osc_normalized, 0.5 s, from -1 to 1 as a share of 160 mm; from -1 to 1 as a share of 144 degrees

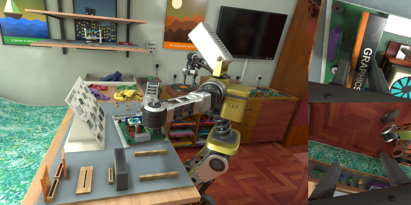R 291 -299 208, 0 0 -100, -95 32 0, 69. L 318 241 95, -1 0 -100, 64 77 0, 28. Base. Camera -80 1020 558, 41 -83 -36, -88 -47 8

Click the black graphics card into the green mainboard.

[0.000, 0.000, 0.000, 0.000, 0.000, 0.000, -0.26, 0.001, 0.001, -0.062, 0.000, 0.000, 0.000, 1.00, 0.000, 0.000, 0.000]
